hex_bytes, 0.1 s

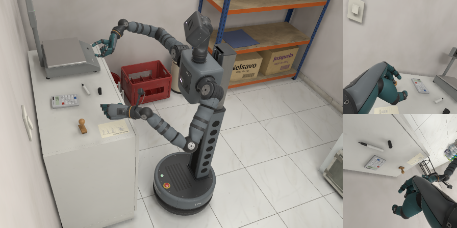R -332 904 1499, -83 -2 -55, 34 77 -54, 22, tips 15 21 124, 15 73 125, 6 44 74, -10 40 67, -21 39 60. L -225 1016 1176, -55 45 70, 83 28 48, 22, tips 15 -21 124, 15 -72 125, 6 -43 75, -10 -40 67, -21 -39 60. Camera 2011, 6 66 75, 100 -9 0

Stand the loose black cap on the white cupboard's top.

84E8228408A87F7973C4980080080080080080080080080080080080080080080081E7CA91D7937EA829C56800800800800800800800800800800800800800800800
